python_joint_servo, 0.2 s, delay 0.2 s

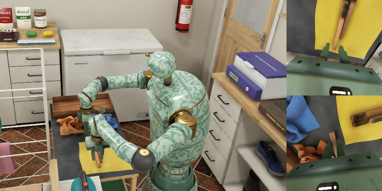R joints 90 23 -70 97 127 -133 -57, 519 -82 51, 1 0 -100, 6 100 0, 14. L joints 102 41 -86 108 127 -109 13, 497 153 60, -1 -7 -100, -100 0 1, 30. Torso joints 217. Base. Camera 712 1371 1132, -28 -82 -50, -96 28 8
right.servo_j([1.563, 0.393, -1.230, 1.691, 2.214, -2.322, -0.996])
right.gripper.move(0.014)
left.servo_j([1.786, 0.709, -1.497, 1.882, 2.225, -1.906, 0.220])
left.gripper.move(0.030)
torso.move(0.217)
base.move(0.000, 0.000, 0.000)

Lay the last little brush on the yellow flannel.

right.servo_j([1.624, 0.388, -1.288, 1.739, 2.217, -2.257, -0.769])
right.gripper.move(0.000)
left.servo_j([1.800, 0.673, -1.495, 1.756, 2.247, -1.948, 0.152])
